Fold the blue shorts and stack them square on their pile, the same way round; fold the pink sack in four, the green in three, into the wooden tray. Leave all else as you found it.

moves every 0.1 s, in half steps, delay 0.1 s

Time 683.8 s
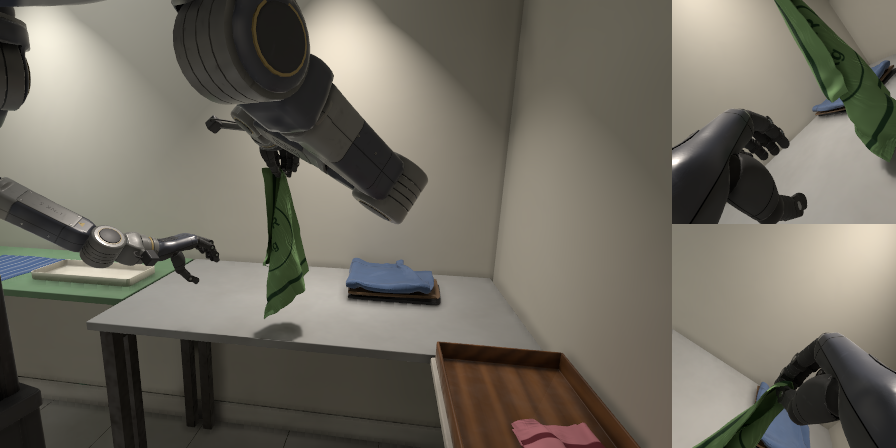C512 R460521480506588547510453588000t515551619i518558626m504556624r488552622l473553609e517518394 L415579473538580547450560438054t515488624i521419625m504419625r487418621l472416609e317516414

B492500514
B492500513
B493499512
B494499511
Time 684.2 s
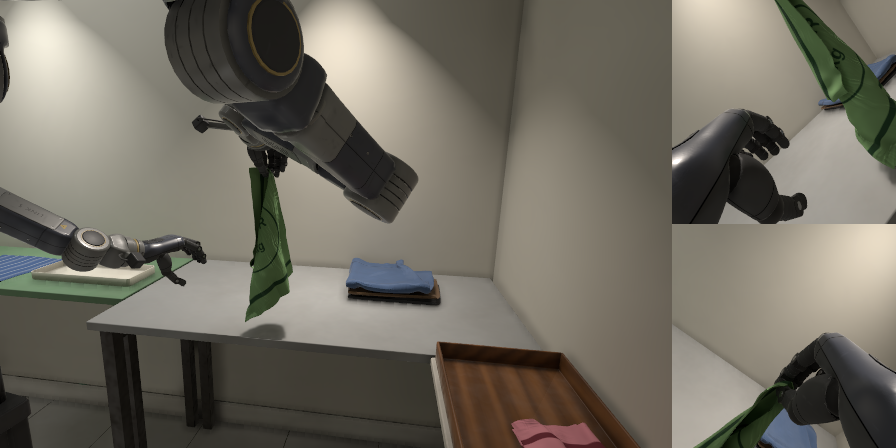C512 R453521478504588547507453588000t515551619i518558626m504556624r488552622l473553609e514518395 L409580469536580548453560436054t515488624i521419625m504419625r487418621l472416609e313516407

Ri502477490 B495499510
B495500508
B496500506
B497500505
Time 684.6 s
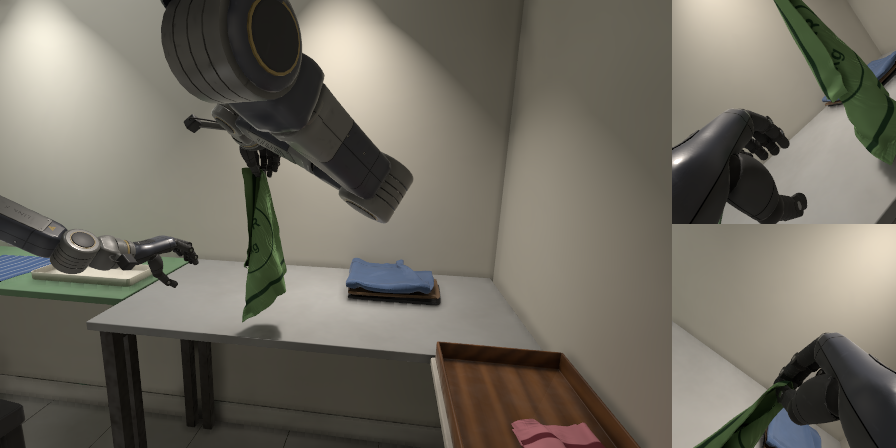C512 R450521477503588547505453588000t515551619i519558626m504556625r488552622l473553609e512518395 L405579467535580549454560435054t515488624i521419625m504419625r487418621l472416609e311516402

B498500504
B498500502
hold
hold
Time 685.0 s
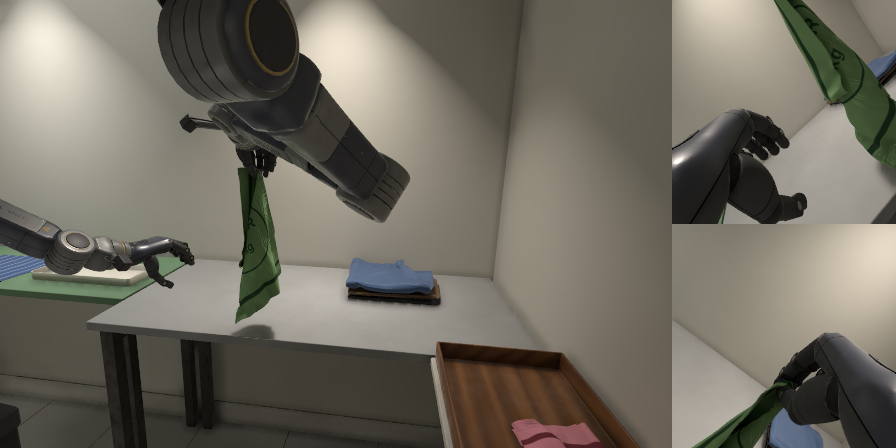C512 R449521476502588547504453588000t515551619i519558626m504556625r488552622l473553609e512518395 L404580466534580550455560434054t515488624i521419625m504419625r487418621l472416609e311516401

hold
hold
hold
hold
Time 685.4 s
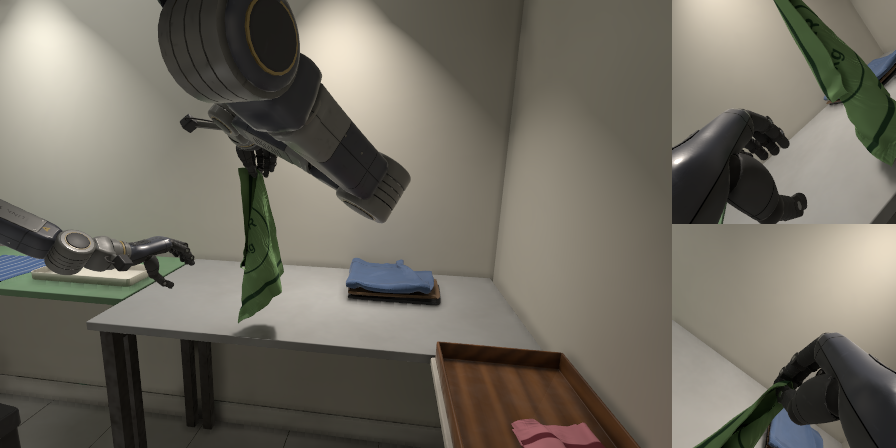C512 R449521476502588547504453588000t515551619i519558626m504556625r488552622l473553609e512518395 L404580466534580550455560434054t515488624i521419625m504419625r487418621l472416609e311516401

hold
hold
hold
hold
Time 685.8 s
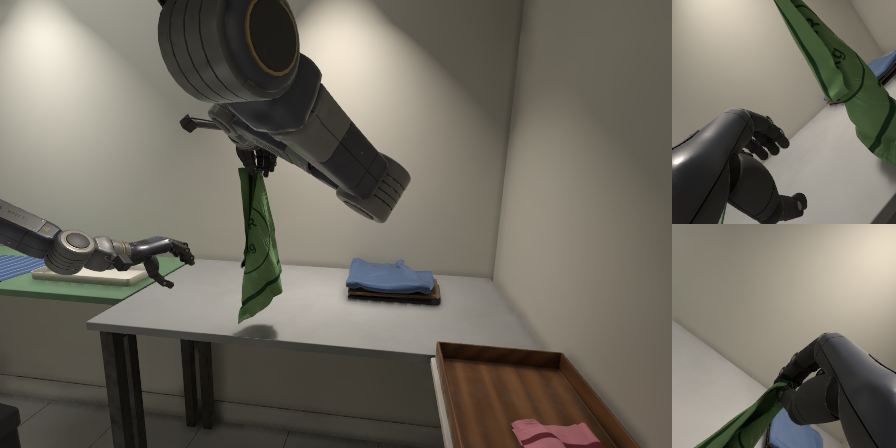C512 R449521476502588547504453588000t515551619i519558626m504556625r488552622l473553609e512518395 L404579466534580550455560434054t515488624i521419625m504419625r487418621l472416609e311516401

hold
hold
hold
hold
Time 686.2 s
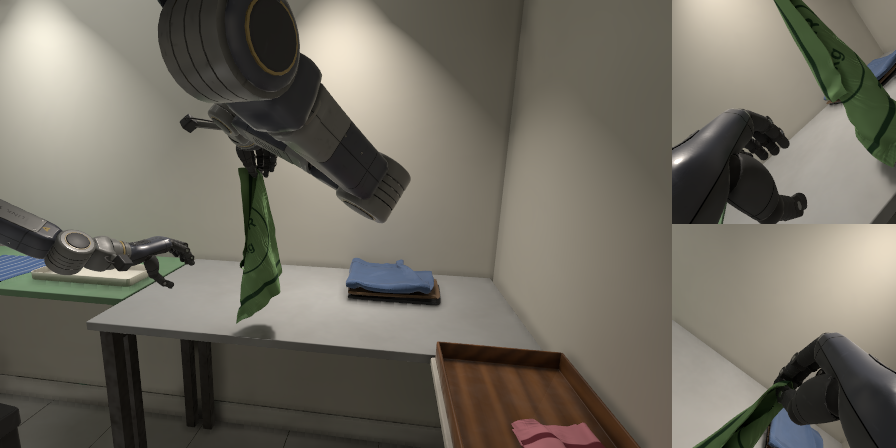C512 R449521476502588547504453588000t515551619i519558626m504556625r488552622l473553609e512518395 L404579466534580550455560434054t515488624i521419625m504419625r487418621l472416609e311516401

hold
hold
hold
hold
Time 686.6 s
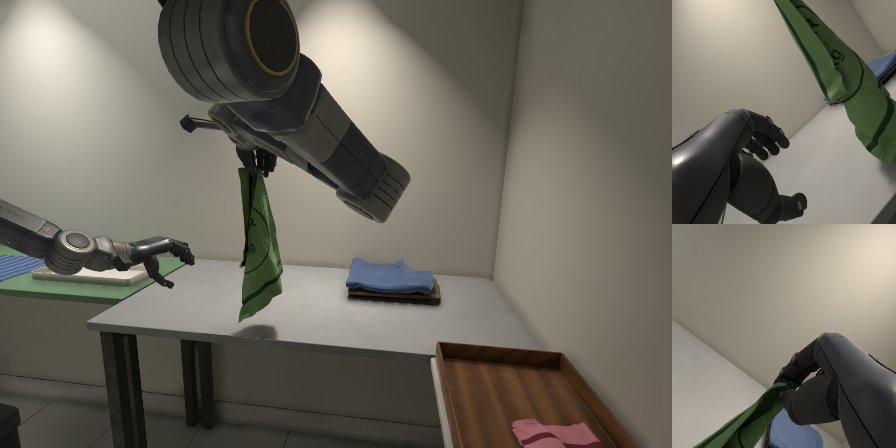C512 R449521476502588547504453588000t515551619i519558626m504556625r488552622l473553609e512518395 L404579466534580550455560434054t515488624i521419625m504419625r487418621l472416609e311516401

hold
hold
hold
hold
R501500494
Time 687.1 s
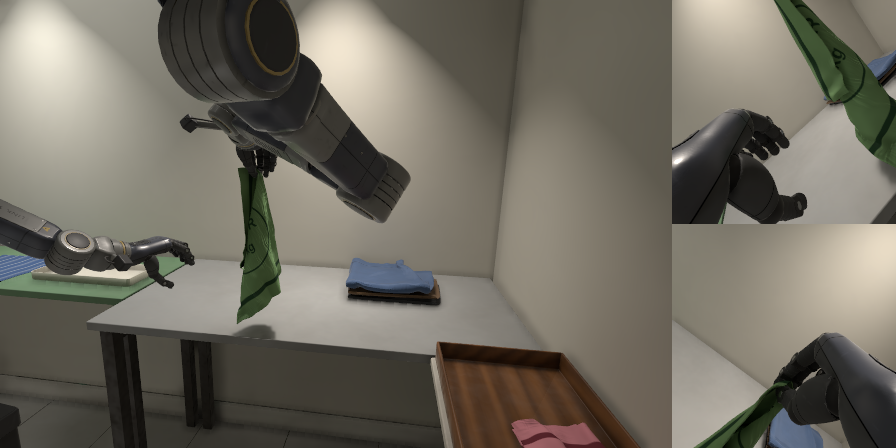C512 R449521476502588547504453588000t515551619i519558626m504556625r488552622l473553609e512518395 L404579466534580550455560434054t515488624i521419625m504419625r487418621l472416609e311516401

R500502493500498500500
R501504492
R500506490500498500500
R498508487500496500500
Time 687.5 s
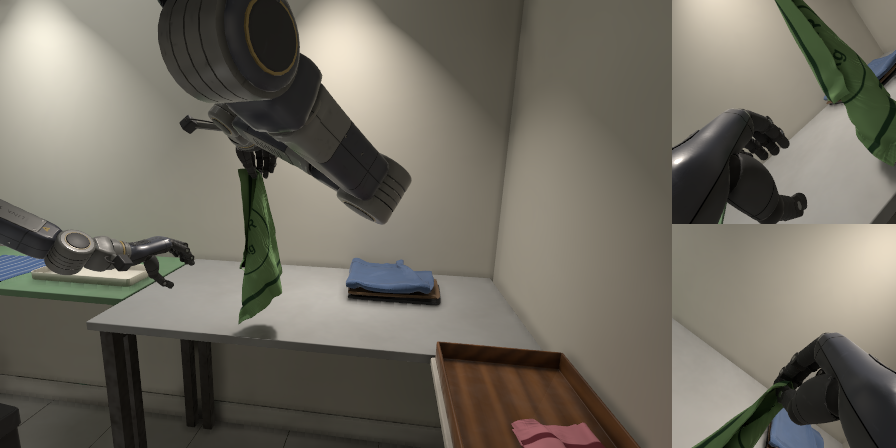C512 R449522475502588547503453588000t515551619i519558626m504556625r488552622l473553609e512519394 L404579466534580550455560434054t515488624i521419625m504419625r487418621l472416609e311516401

R499508486501494502500
R501508487
R500506490500498500500m500491496
R499504491500498500500
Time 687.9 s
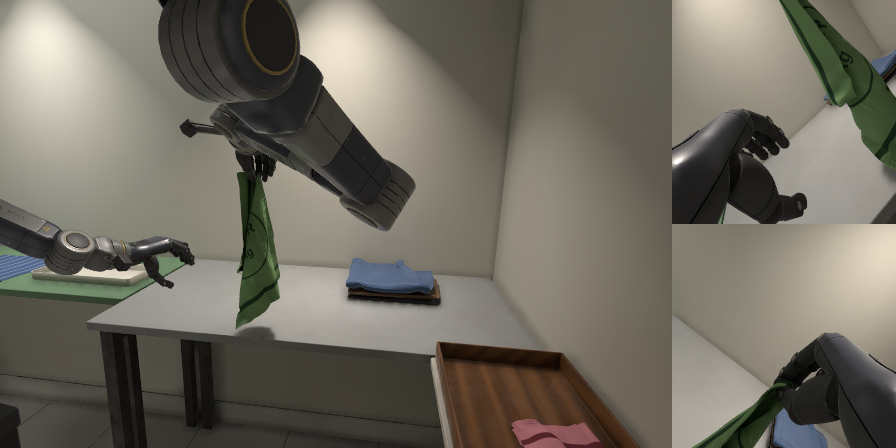C512 R448524473500588547501453588000t515551619i519558626m504556625r488552622l473553609e513521392 L404579466534580550455560434054t515488624i521419625m504419625r487418621l472416609e311516401

R500504493500498500500
Rr500499500
R502498496
Rl500499500
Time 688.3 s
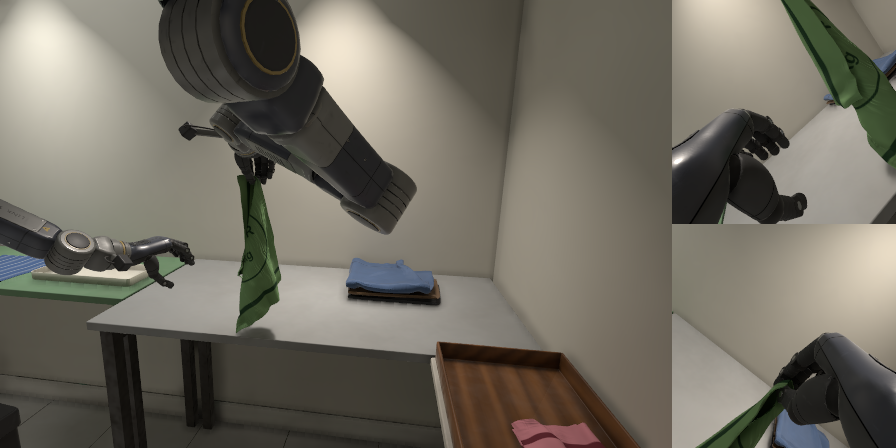C512 R448525472500588547500453588000t515551619i519558626m503555625r488551622l473553609e513522391 L404579466534580550455560434054t515488624i521419625m504419625r487418621l472416609e311516401

hold
hold
R500500497
R500508497e501506502 L500506497e501508502
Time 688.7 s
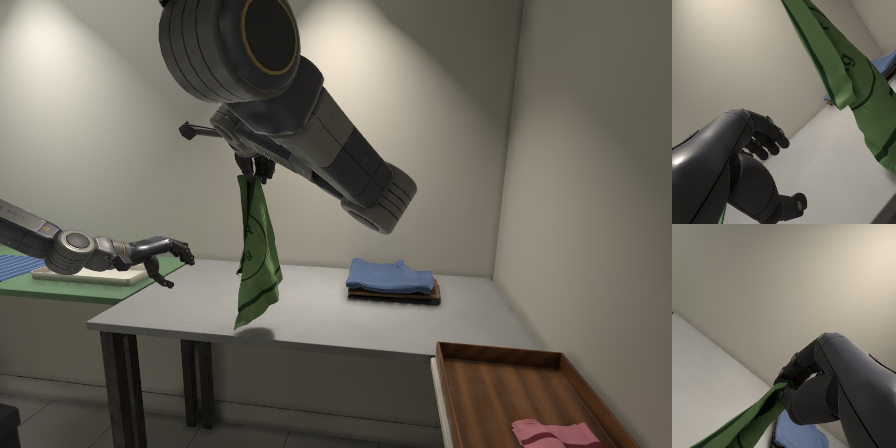C512 R448524472500588547500453588000t515551619i519558626m503555625r488551622l473552609e513522391 L404579466534580550455560434054t515488624i521419625m504419625r487418621l472416609e311516401

R500522497e501520502 L500522497e501524502
R502538499e502536499 L500538497e503540500
R502548499e499546496 L502550499e504548502
R500548497e499546496 L502550499e504548502
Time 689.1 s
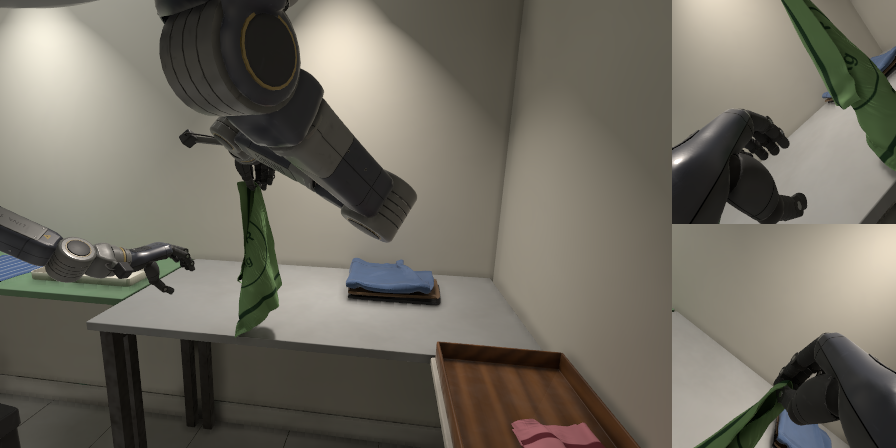C512 R448531472500588547500453588000t515551619i519558626m503555625r488551622l473552609e514529390 L404586466534580550455560434054t515488624i521419625m504419625r487418621l472416609e311523401

R500542497e500542500 L500542497e501542502
R500538497e500540500 L500538497e500540500
R499536496e500538500 L500534497e500538500
R499526496e501532504 L500524497e497532502
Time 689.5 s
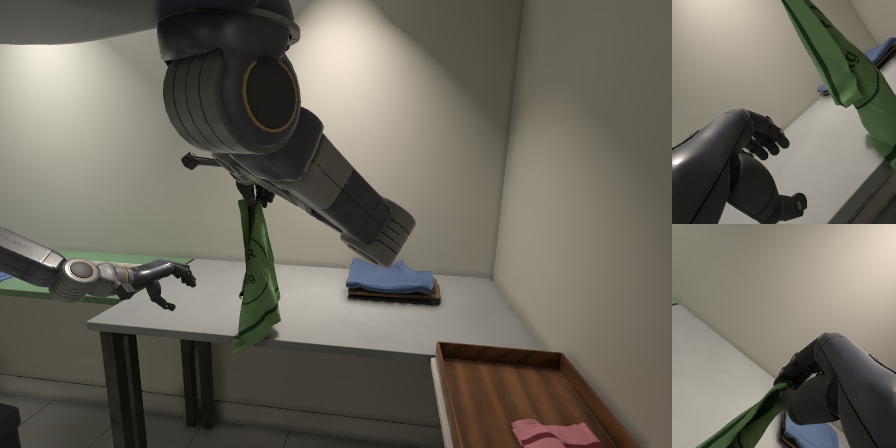C512 R448542472500588547500453588000t515551619i519558626m503555625r488551622l473552609e514538390 L404597466534580550455560434054t515488624i521419625m504419625r487418621l472416609e311532401

Re502518506 L499510498e497518502
hold
hold
hold
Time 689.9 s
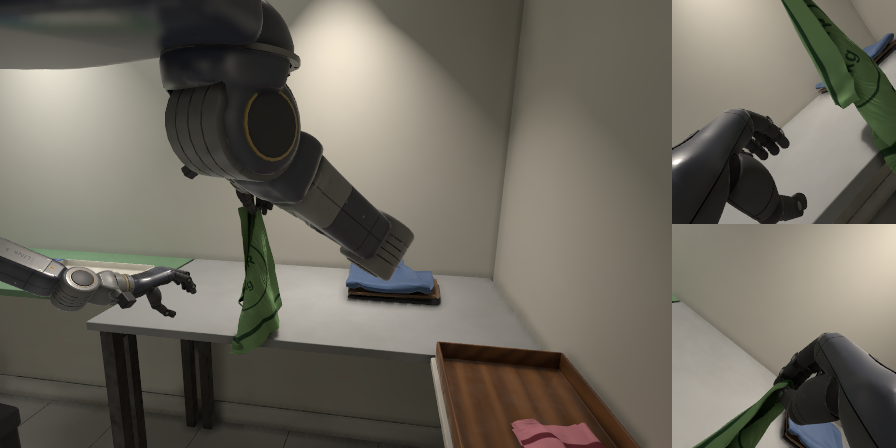C512 R448543472500588547500453588000t515551619i519558626m503555625r488551622l473552609e514540391 L404598466534580550455560434054t515488624i521419625m504419625r487418621l472416609e311534401

hold
hold
R502500499
hold
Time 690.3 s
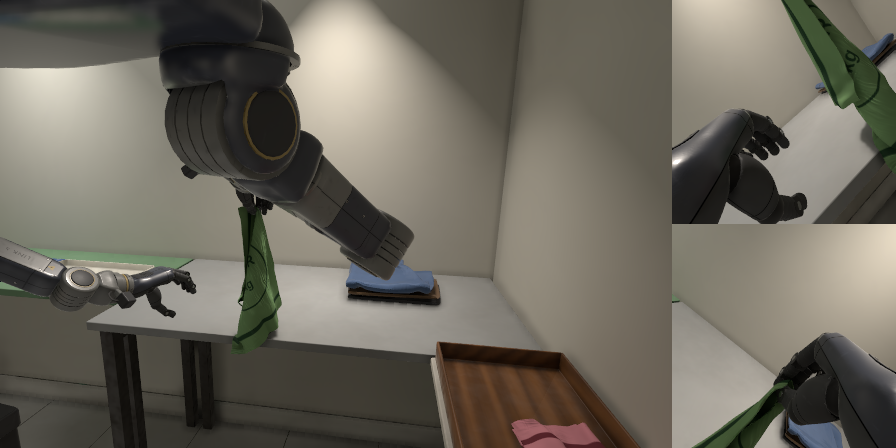C512 R448543472500588547500453588000t515551619i519558626m503555625r488551622l473552609e514540391 L404598466534580550455560434054t515488624i521419625m504419625r487418621l472416609e311534401

hold
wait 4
R502500499
R501502502
R504504505500498500500
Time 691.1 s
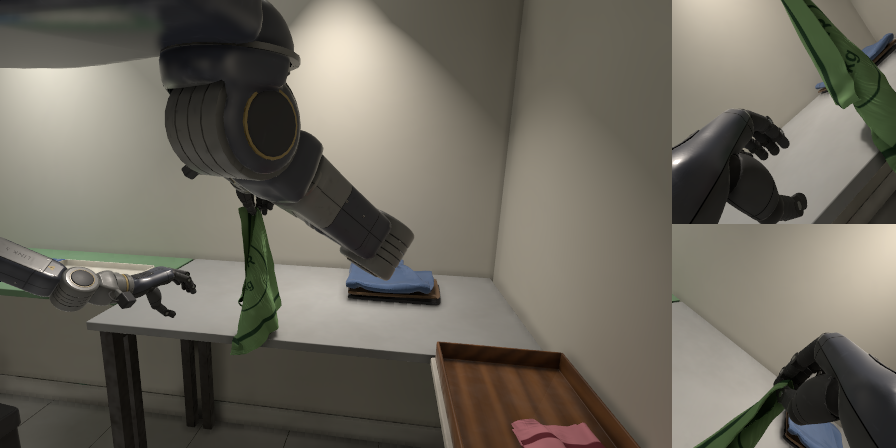C512 R448544473500588547500453588000t515551619i519558626m503555625r488551622l473552609e514540391 L404598466534580550455560434054t515488624i521419625m504419625r487418621l472416609e311534401

R503506508
R503508510500498500500
R502508513
R502508513500498500500
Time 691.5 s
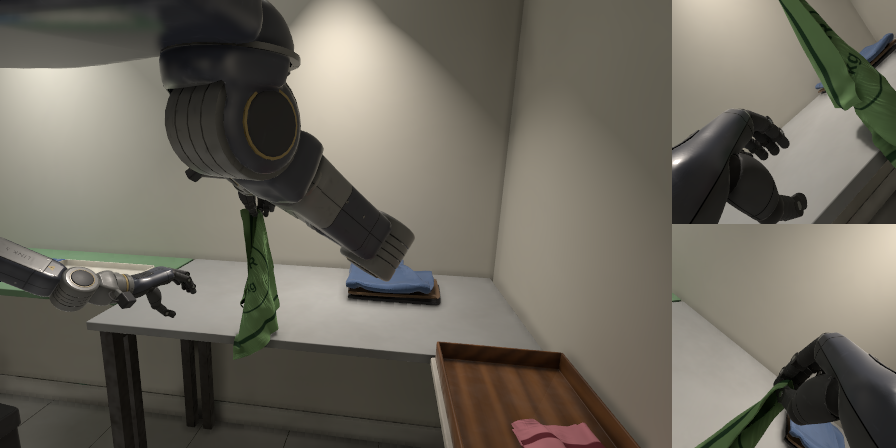C512 R449546476499588547498453588000t515551619i519558626m503555625r488551622l473552609e514540391 L404598466534580550455560434054t515488624i521419625m504419625r487418621l472416609e311534401

R502508513500496500500
R505508514
R505508514
R503508515503498500500
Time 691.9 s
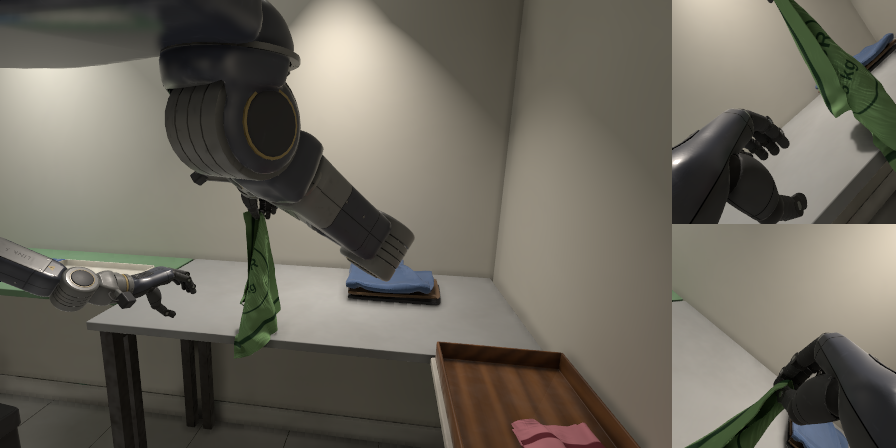C512 R449548479499589546497454589000t515551619i519558626m503555625r488551622l473552609e513540391 L404598466534580550455560434054t515488624i521419625m504419625r487418621l472416609e311534401

R502508513
R505508514500498500500
R502508513e502492506
R503508515500498500500
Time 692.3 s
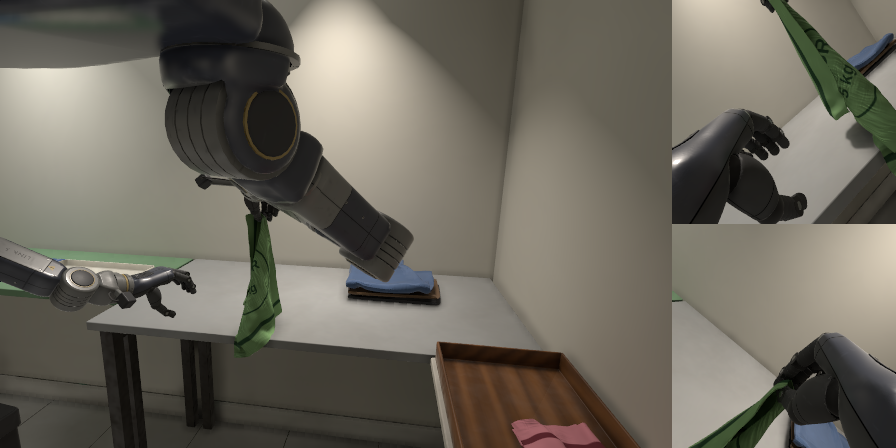C512 R450550483498588547496453588000t515551619i519558626m503555624r488551622l473552609e513540391 L404598466534580550455560434054t515488624i521419625m504419625r487418621l472416609e311534401

R503508515
R503508515500498500500
R502508513
R502508513501498502500
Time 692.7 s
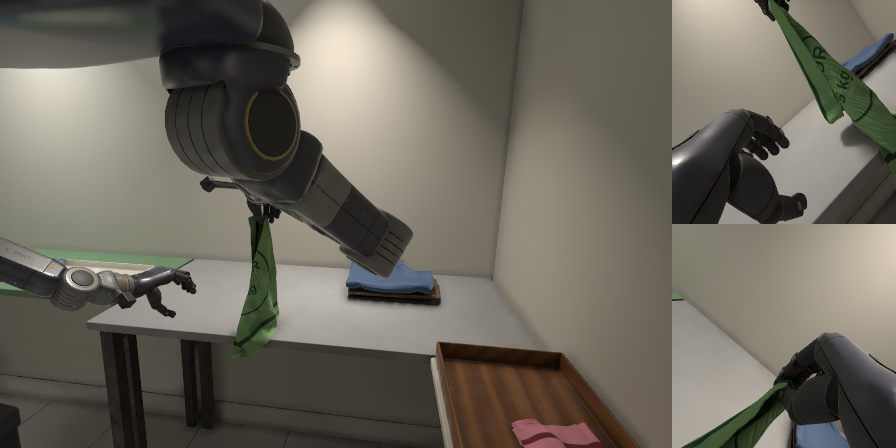C512 R450552487497588547495453588000t515551619i519558626m503555624r488551622l473552609e513540392 L404598466534580550455560434054t515488624i521419625m504419625r487418621l472416609e311534401

R502506513
R504506512
R503504510
R502502506500498500500
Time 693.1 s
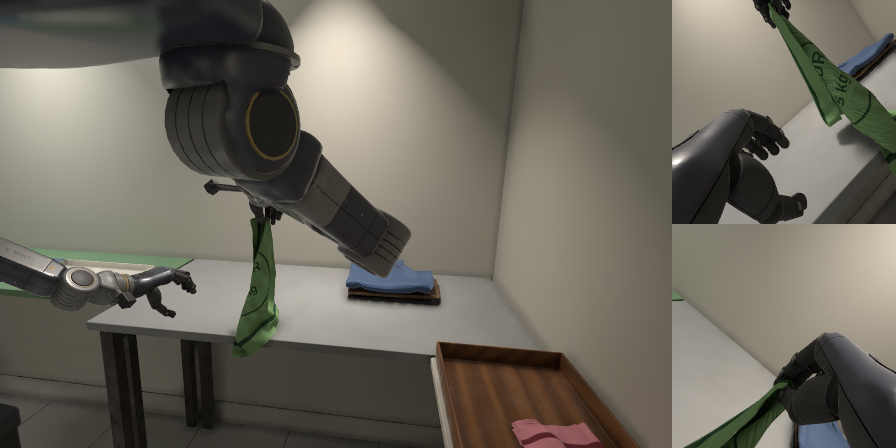C512 R451553490497588547494453588000t515551619i519558626m503555624r488551622l473552609e512540392 L404598466534580550455560434054t515488624i521419625m504419625r487418621l472416609e311534401

R502502503
hold
hold
hold
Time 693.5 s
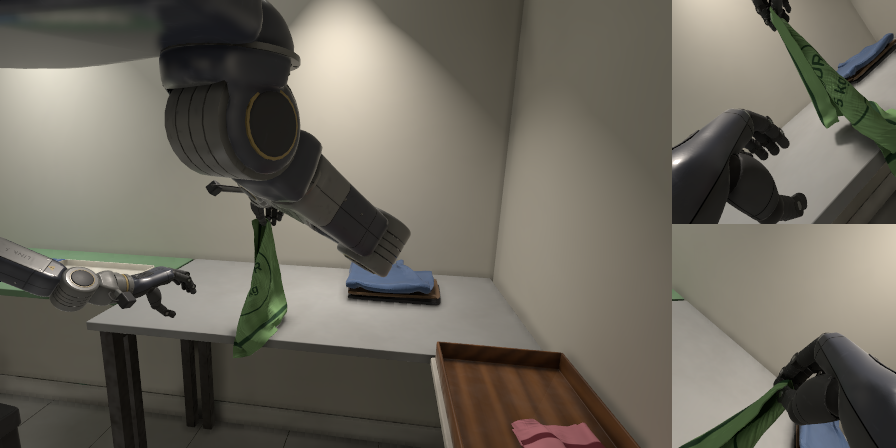C512 R451554491496588547494453588000t515551619i519558626m503555624r488551622l473552609e512539393 L404598466534580550455560434054t515488624i521419625m504419625r487418621l472416609e311534401

hold
hold
hold
hold
hold
